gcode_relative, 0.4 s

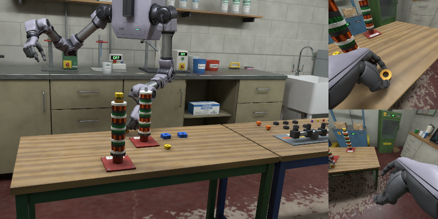R 483 -317 323, -18 42 -89, 95 31 -5, 40, tips 15 9 124, 24 84 126, 5 43 74, -11 40 66, -27 38 59. L 453 255 22, 21 -41 -89, -84 -53 5, 15, tips 14 -25 124, 22 -66 126, 5 -44 69, -11 -40 61, -27 -37 55. Base. Camera 1645 1095 493, -86 -46 -24, -48 88 6

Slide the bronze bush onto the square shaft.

T1 G91 G1 X0.0 Y0.0 Z0.0 A0.0 B0.0 C0.0 S39.5
T2 G91 G1 X-16.4 Y25.6 Z70.5 A0.0 B0.1 C3.4 S0.6
T2 M100 (thumb) 1.0 2.6 1.2
T2 M100 (index) 0.0 -2.9 0.5
T2 M100 (middle) 0.0 -0.1 -2.7
T2 M100 (ring) 0.0 -1.0 -1.5
T2 M100 (little) 0.0 -1.0 -1.7
